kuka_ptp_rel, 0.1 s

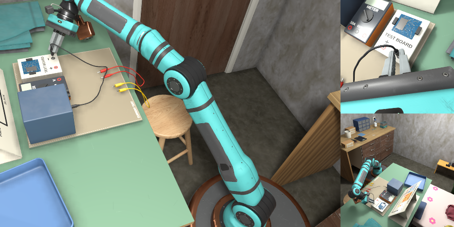R joints 28 42 47 43 99 82, 969 -321 86, 20 66 -72, 96 -28 0, 10. Camera 464 618 986, 0 -64 -77, -98 -17 14

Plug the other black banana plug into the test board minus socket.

PTP_REL {A1 0.00, A2 -0.07, A3 0.34, A4 -0.03, A5 -0.20, A6 -0.19}
GRIP(0.0)
